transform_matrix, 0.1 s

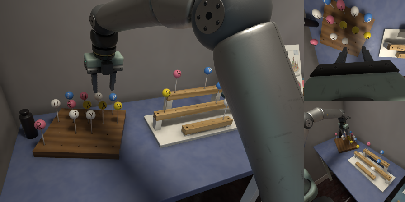R 645 181 224, 15 5 -99, 10 -99 -4, 46. Base. Camera 45 266 543, 78 -35 -52, -37 -93 6
matrix: 0.984 0.098 0.152 0.645 0.091 -0.994 0.051 0.181 0.156 -0.037 -0.987 0.224; gripper: 0.046
base: 0.000 0.000 0.000

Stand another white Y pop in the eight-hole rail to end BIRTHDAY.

matrix: 0.982 0.111 0.151 0.644 0.103 -0.993 0.061 0.219 0.157 -0.044 -0.987 0.191
